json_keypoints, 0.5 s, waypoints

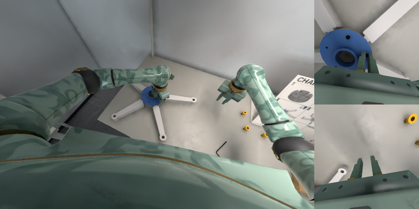R 480 -295 91, 0 0 -100, -52 -86 0, 24. L 437 58 62, -1 0 -100, -75 -66 1, 8. Base. Camera 114 12 617, 45 9 -89, 19 -98 0
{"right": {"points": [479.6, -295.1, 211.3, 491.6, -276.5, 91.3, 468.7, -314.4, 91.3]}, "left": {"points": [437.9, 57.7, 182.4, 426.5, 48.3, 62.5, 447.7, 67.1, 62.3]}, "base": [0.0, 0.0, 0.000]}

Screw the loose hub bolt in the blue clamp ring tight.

{"right": {"points": [479.8, -294.9, 211.2, 491.7, -276.4, 91.2, 468.9, -314.3, 91.2]}, "left": {"points": [438.1, 58.1, 181.9, 428.0, 54.6, 62.0, 446.9, 62.2, 61.9]}, "base": [0.1, -0.1, -0.001]}
